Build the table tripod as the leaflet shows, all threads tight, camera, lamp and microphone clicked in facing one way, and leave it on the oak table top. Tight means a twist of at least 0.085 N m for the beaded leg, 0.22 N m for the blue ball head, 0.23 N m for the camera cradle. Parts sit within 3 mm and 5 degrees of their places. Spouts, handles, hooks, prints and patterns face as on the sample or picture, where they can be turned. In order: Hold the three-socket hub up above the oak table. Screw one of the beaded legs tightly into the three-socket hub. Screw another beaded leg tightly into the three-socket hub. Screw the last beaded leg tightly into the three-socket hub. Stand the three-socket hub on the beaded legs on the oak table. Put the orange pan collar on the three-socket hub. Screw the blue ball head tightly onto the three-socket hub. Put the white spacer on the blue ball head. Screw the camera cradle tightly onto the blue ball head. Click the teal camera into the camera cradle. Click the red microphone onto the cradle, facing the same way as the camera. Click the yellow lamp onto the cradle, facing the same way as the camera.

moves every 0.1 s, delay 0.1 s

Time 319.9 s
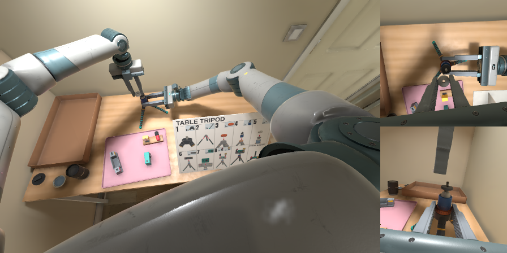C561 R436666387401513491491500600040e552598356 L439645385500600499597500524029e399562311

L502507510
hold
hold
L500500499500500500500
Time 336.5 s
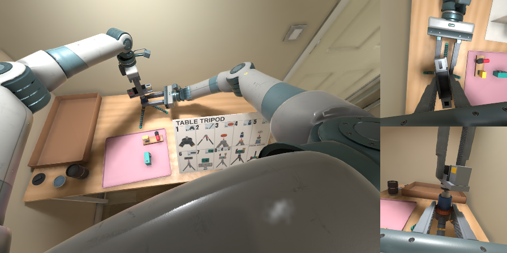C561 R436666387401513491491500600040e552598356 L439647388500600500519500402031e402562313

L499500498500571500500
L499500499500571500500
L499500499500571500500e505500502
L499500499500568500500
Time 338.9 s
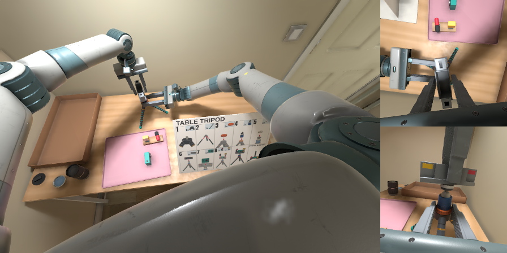C561 R436666387401514491491500600040e553597356 L439646388500600500407500463041e402561312

L489469497e493481500
L489476497
L492486497
hold
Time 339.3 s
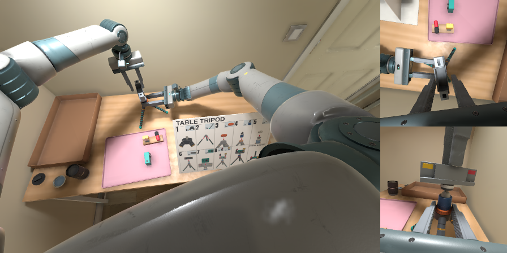C561 R436666387401514491491500600040e553597356 L437638388500600500407500463041e398555312

hold
hold
hold
L483502497500496500460
L468507498500491500460
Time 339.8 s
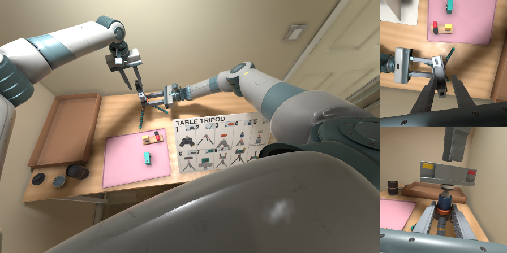C561 R436666387401513491491500600040e553597356 L436637387500600500407500463041e398555311

L461514504500488500461
L467518513500486500500
L486516525500486500500
L504510534500486500500
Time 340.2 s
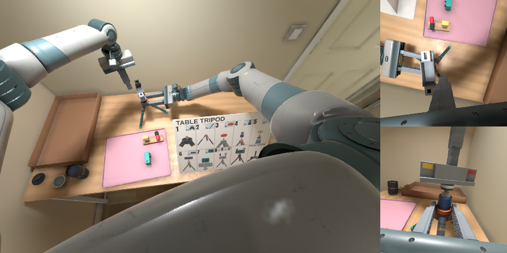C561 R436666387401514491491500600040e553597357 L426641390500600500413500451000e399559311

L523504535501486500500
L535500531501486501500
L544498521501486501500
L549498510501486501500
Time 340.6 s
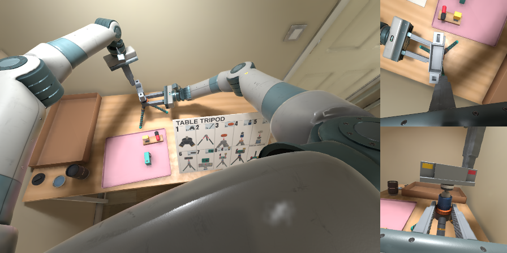C561 R436666387401513491491500600040e553597356 L432643401501600499421500438000e418561318

L550499496501485501500e527499506
L549499483501485500500
L542499470501486500500
L533498460500486499500
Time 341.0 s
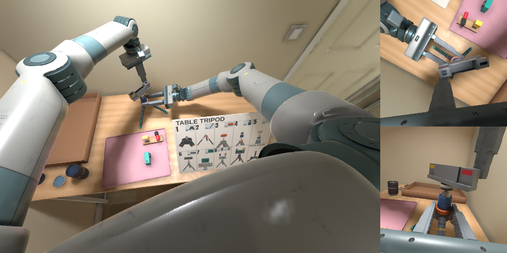C561 R436666387401513491491500600040e552598356 L447644400500600500432500427000e421561319

L520498452500486499500
L509498448500485499500e455495486
L495499447500485499500
L483499450499486499500
